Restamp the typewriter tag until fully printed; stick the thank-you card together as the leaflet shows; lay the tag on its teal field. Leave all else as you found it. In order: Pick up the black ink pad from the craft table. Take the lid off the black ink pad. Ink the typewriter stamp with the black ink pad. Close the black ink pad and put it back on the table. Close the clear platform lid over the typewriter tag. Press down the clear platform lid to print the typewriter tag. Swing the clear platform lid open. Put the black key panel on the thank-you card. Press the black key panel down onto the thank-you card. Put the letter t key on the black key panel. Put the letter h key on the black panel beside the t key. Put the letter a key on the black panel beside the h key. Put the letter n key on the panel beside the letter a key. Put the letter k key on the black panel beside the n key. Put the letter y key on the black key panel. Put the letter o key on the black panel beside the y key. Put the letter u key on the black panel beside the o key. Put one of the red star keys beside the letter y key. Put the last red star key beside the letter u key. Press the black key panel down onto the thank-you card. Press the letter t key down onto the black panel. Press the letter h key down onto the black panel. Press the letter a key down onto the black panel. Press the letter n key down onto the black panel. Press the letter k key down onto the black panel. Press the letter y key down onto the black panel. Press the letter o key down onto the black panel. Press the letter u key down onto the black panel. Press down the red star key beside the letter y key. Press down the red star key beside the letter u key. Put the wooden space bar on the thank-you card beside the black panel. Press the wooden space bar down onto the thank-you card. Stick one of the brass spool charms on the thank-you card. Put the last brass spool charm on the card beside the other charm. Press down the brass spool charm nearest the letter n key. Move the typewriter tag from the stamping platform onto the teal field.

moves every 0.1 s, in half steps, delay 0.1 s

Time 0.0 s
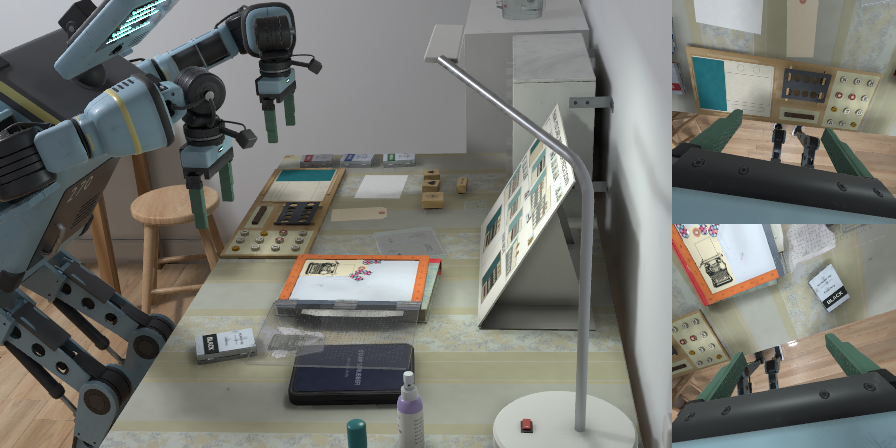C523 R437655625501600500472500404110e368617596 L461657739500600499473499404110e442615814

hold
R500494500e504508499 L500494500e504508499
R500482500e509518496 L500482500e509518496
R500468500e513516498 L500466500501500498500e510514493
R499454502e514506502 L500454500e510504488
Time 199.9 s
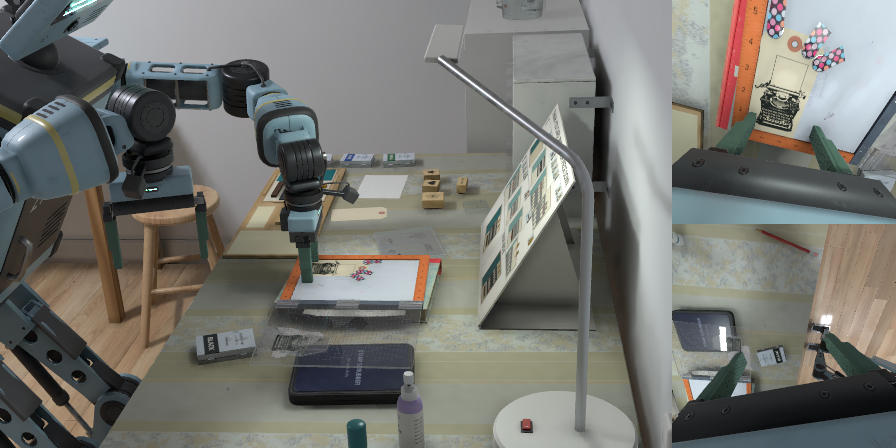C523 R428642553499600498401498484110e366603513 L475694641500600500489500401075e447624712

L500508500
L500508500500500500500
hold
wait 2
L500508500502500501500
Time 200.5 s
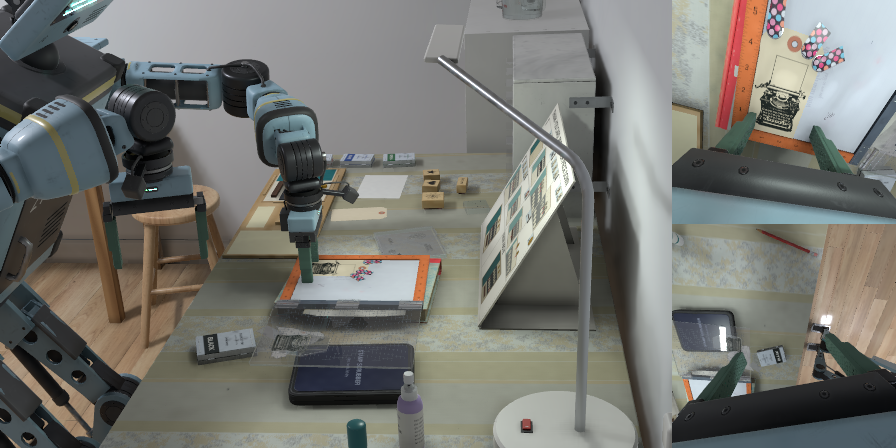C523 R428642553499600498401498484110e366603513 L475694641500600499489499401075e447624712

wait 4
L500508500500500500500
hold
hold
hold
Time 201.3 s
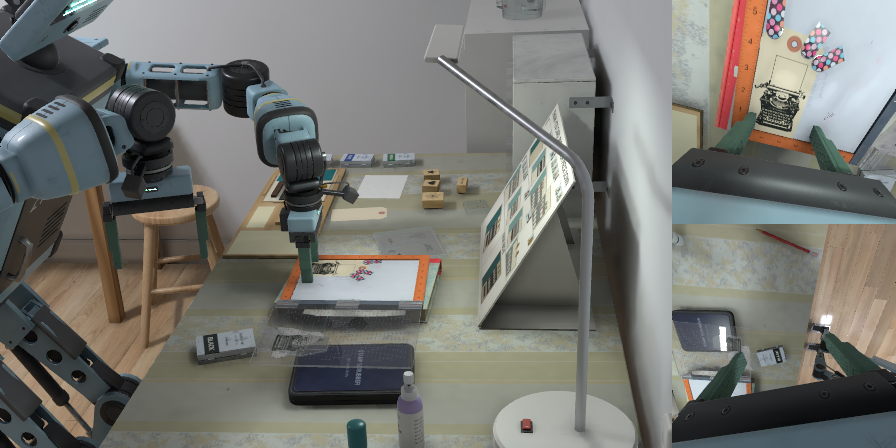C523 R428642553499600498401498484110e366603513 L475694641500600499489499401075e447624712

L499508498499500502497
L499508496
L499508496500500500500
L500508494500500500497
hold
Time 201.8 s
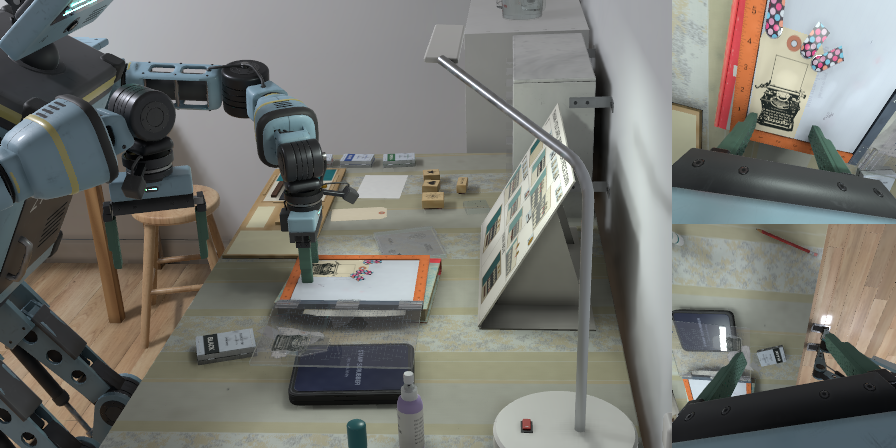C523 R428642554499600498401498484110e366603513 L475694640500600499489499401070e447624712

L499508496500500500497
L498508493
L500508494500500500497
hold
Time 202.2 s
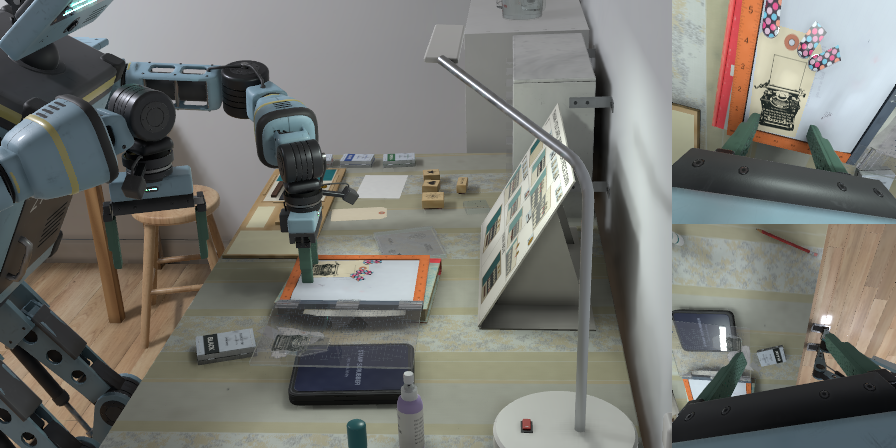C523 R428642554499600498401498484110e366603513 L475694639500600499490499401064e447624711

L499508496500500500497
L498508493
L499508496499500502497
hold
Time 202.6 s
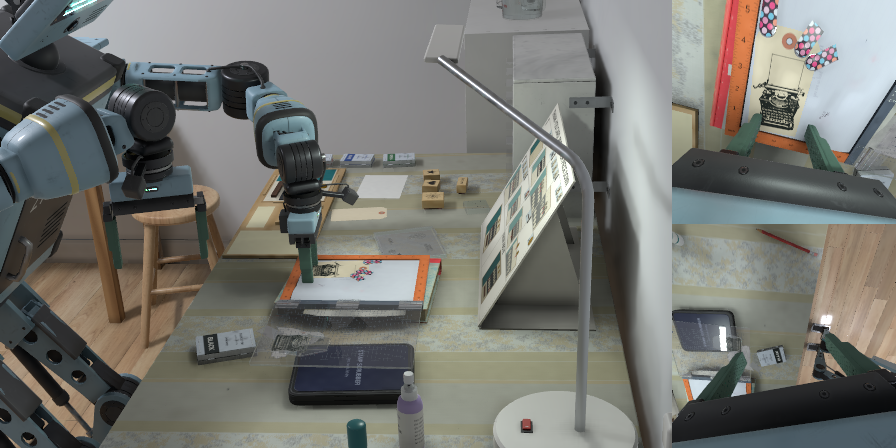C523 R428642554499600498401498484110e366603513 L475694639500600499490499401059e447624710

L499508498
L499506498500500500500
L499504498e501494498
L499498498
L499492498
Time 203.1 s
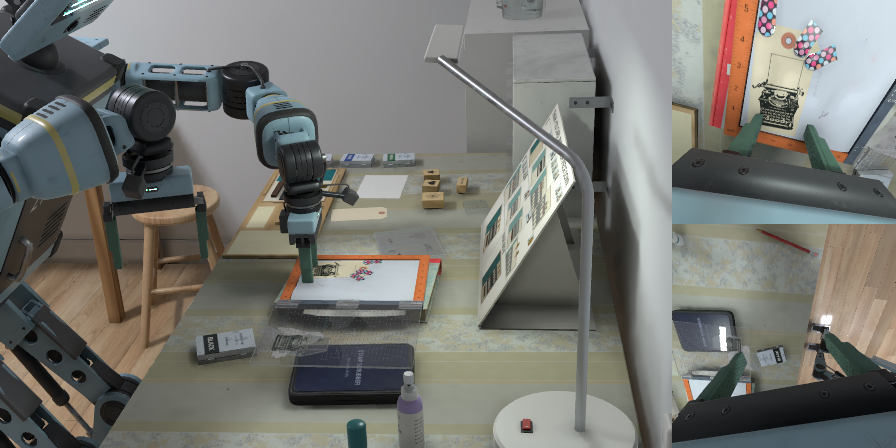C523 R428642553499600498401498484110e366603513 L475694638500600500490499401058e447624710

L500490500
hold
hold
hold
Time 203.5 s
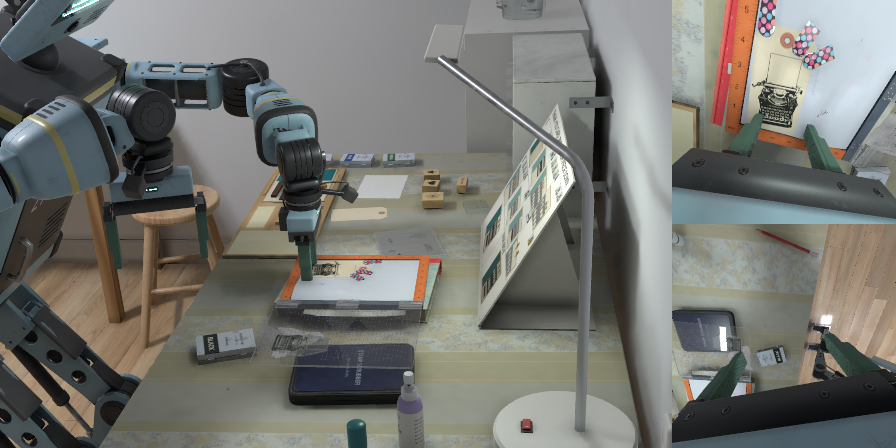C523 R428642553499600498401498484110e366603513 L475693638500600499490499401058e447623710

L506494508500490500515
L511488514502480501500
L507490510502484501500
hold
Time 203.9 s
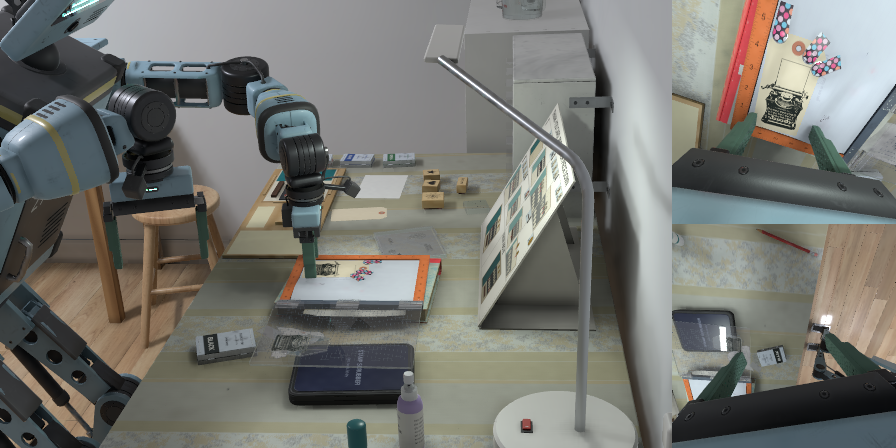C523 R428642553499600498401498484110e366603513 L476691640499600500499500400073e447622711

L500500500
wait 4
L500502494500502500503
L499504489
L499504489500502500500
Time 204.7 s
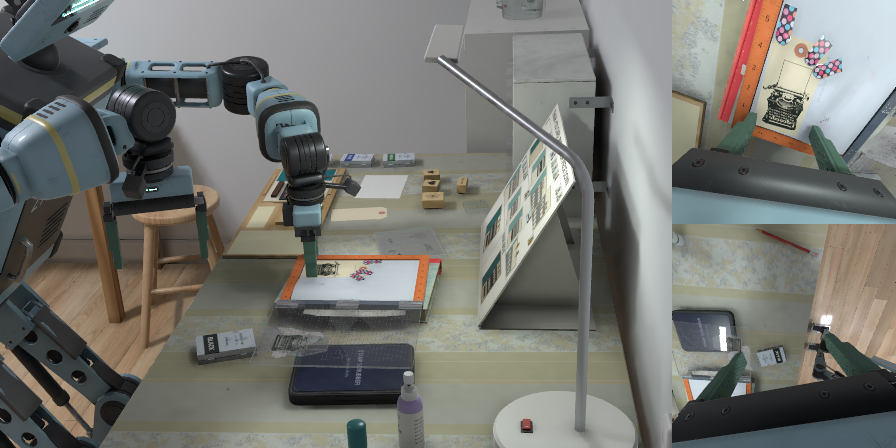C523 R428642553499600498401498484110e366603513 L476691640499600500499500400076e447622710

L498504491498502499500
L497506495498502499500
L496508499
L498510501
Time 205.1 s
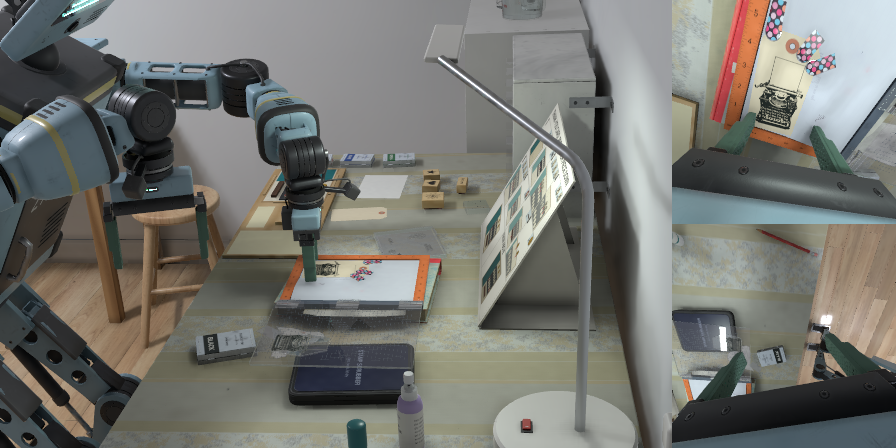C523 R428642553499600498401498484110e366603513 L476692638500600500498500400076e447623709

L499510502
L500510500
L500510500
hold
